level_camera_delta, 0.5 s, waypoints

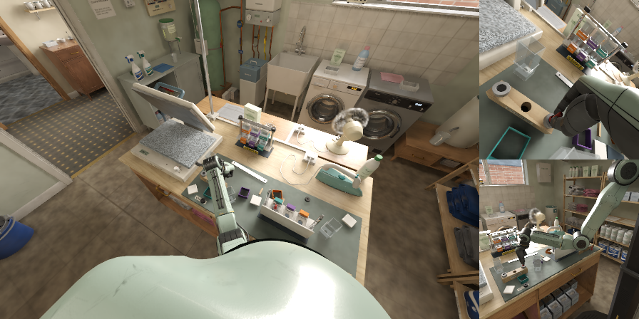R -98 846 539, -8 99 -15, 49 17 85, 0, tips 21 42 148, 22 66 150, 8 54 76, -13 52 67. Base. Camera 944, 0 78 63, 100 0 0

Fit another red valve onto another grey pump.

R496502493519500490500t502515496i502485494m500499500r500500500 B500500500
